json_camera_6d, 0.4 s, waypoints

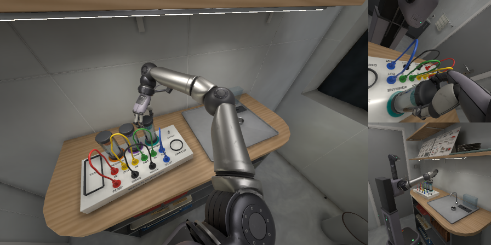R -163 -5 536, -1 71 70, -43 63 -65, 57, tips 12 5 105, 19 72 105, 5 75 105, -8 34 55. Base. Head -43 45. Camera 1411, 0 -71 -70
{"arm": {"position": [-0.163, -0.005, 0.536], "rotation": [0.904, 0.304, -0.301, -0.428, 0.631, -0.647], "gripper": 0.057, "thumb": [0.012, 0.005, 0.105], "index": [0.019, 0.072, 0.105], "middle": [0.005, 0.075, 0.105], "ring": [-0.008, 0.034, 0.055]}, "base": [0.000, 0.000, 0.000], "head": [-0.742, 0.780]}

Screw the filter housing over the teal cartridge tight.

{"arm": {"position": [-0.164, -0.004, 0.536], "rotation": [0.904, 0.302, -0.302, -0.427, 0.632, -0.647], "gripper": 0.035, "thumb": [0.016, 0.048, 0.094], "index": [0.019, 0.049, 0.101], "middle": [0.005, 0.053, 0.100], "ring": [-0.008, 0.034, 0.052]}, "base": [0.000, 0.000, 0.000], "head": [-0.727, 0.770]}
